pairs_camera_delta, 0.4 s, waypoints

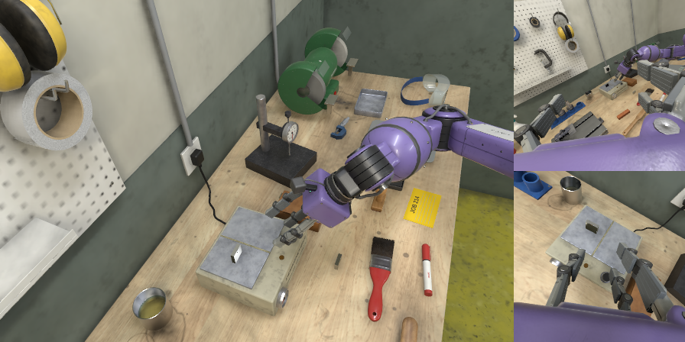R 57 127 810, -59 54 60, 9 -70 71, 56. L 261 286 214, -52 -50 69, 85 -35 39, 128. Camera 1712, -9 -72 -69

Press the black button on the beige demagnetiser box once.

R: position x=+1 y=+9 z=+8 rotation rx=+0.0 ry=+0.0 rz=-0.1 | L: position x=+0 y=+0 z=+0
